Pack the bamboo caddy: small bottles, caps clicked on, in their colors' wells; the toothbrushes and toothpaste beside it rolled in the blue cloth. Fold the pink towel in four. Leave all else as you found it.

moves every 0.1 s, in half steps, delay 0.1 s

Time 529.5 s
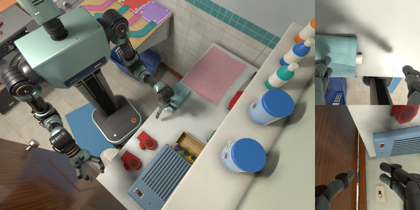C568 R426731254549564441577500564045t500468645i512531646m488530646e348740330 L512778354500600501436501423126t500575646i512426647m488426647e464741413

L529498488 B485493499
L527498489 B486494500
L526498491 B486494500
L525498489 B487494500
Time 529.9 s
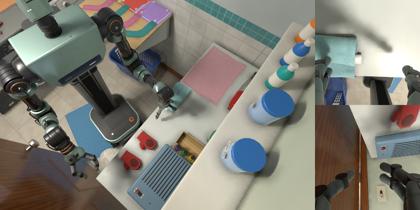C568 R419731257549564441577500564045t500468645i512531646m488530646e342740333 L512778354500600501436501423126t500575646i512426647m488426647e463739413

L522498490 B488494500
L521498491 B489495500
L521498491 B489495499
L519498493 B490496499
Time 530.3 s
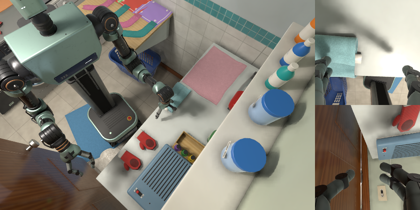C568 R414731260549564441577500564045t500468645i512531646m488530646e336740335 L512778354500600501436501423126t500575646i512426647m488426647e462738413

L516498493 B491496500
L512498495 B492496500
L512498495 B494497500
L511498496 B495498500
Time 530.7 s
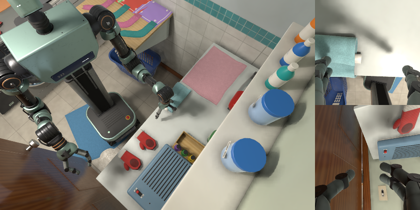C568 R410731262549564441577500564045t500468645i512531646m488530646e332740337 L511778354500600501436501423126t500575646i512426647m488426647e461736412

L507498498 B496498500
L506498499 B497498500
B498499500
L500498500
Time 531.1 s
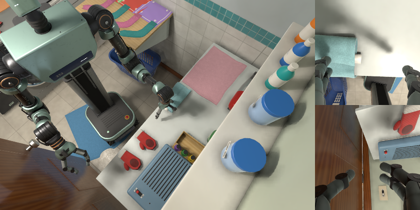C568 R408731262549564441577500564045t500468645i512531646m488530646e331740338 L512778353500600501436501423126t500575646i512426647m488426647e461736412

hold
hold
L500498503501500498500t500499500i500501500m500501500
L501498506504500495500t500494502i500505502m500505502
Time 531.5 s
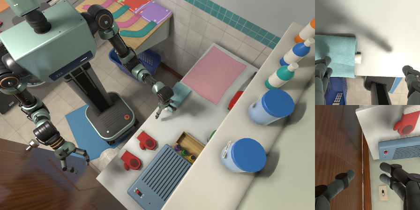C568 R408731262549564441577500564045t500468645i512531646m488530646e330740338 L512778353500600501436501423126t500575646i512426647m488426647e461736412

L502496507508502494500t500497500i500504500m500503500
L502496507509502492500t500495502i500505502m500504502
L503498505509502492500t500487504i500510503m500510503
L503498505509500492500t500498499i500503499m500503499
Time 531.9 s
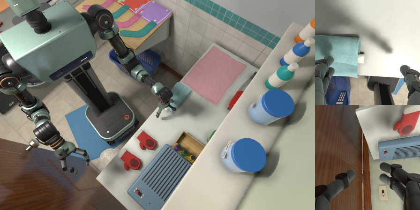C568 R408731262549564441577500564045t500468645i512531646m488530646e330740338 L512778355504600505435507424123t500570646i512430648m488430648e459736411

L505498507511500491500i500501498m500501498
L504498508509502489500t500501496i500501497m500501497
L502498507508502491500t500500498
L502498507511502491500t500497499i500504499m500504499
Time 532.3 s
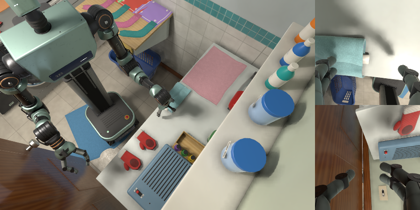C568 R408731262549564441577500564045t500468645i512531646m488530646e330740338 L514778356511599512435517425115t500567646i512435647m488434647e457736408

L502498504511502491500t500496500i500505500m500505500
L502498504511502491500t500496500i500506500m500505500
L503498505511500491500t500497500i500506500m500506500
L502498504511500491500t500494500i500506500m500505500
